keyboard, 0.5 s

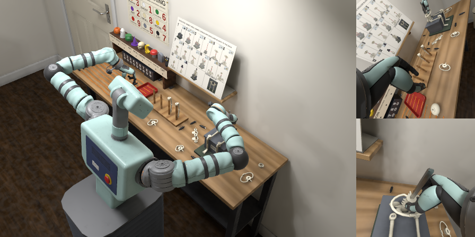R 266 1231 1283, -7 93 36, 98 -1 20, 18, tips 13 18 104, 13 61 105, 5 37 61. L -252 1159 1529, 0 100 -1, -99 0 -13, 14, tips 13 -21 105, 13 -58 106, 6 -37 62. Base. Camera 1409, 1 68 73, 100 -1 0

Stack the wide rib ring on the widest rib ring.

R> d11 r21 s45 i1 e5 L> x1
